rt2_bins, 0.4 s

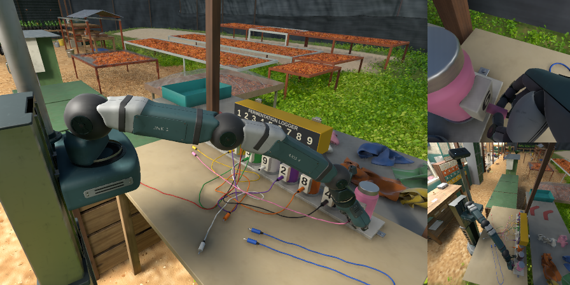R 753 -344 903, 44 40 -80, 11 -91 -40, 0, tips 16 36 105, 18 58 108, 5 40 64. Base. Camera 6 -672 1540, 46 76 -46, 86 -52 0

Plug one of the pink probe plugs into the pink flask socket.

0 126 128 127 129 129 126 255 125 119 133 126 137 135 128 128 128 128 128 128
